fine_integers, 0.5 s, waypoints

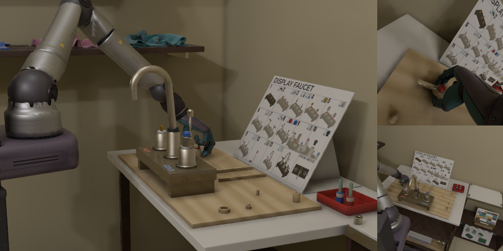R 616 90 28, 0 0 -100, 90 -44 0, 35, tips 15 20 125, 24 70 126, 6 70 126, -10 40 66, -22 39 59. Base. Camera -380 -1370 479, 54 82 -20, 84 -55 0
61576,9042,2840,26580,16671,-21,3526,1531,1969,12452,2398,6992,12565,639,6999,12562,-979,4032,6591,-2161,3906,5933,0,0,0

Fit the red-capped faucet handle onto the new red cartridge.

61578,9046,2774,26578,16670,-19,535,1540,2868,12457,2402,5816,12572,638,5840,12575,-982,4040,6544,-2141,3899,5929,13,12,3
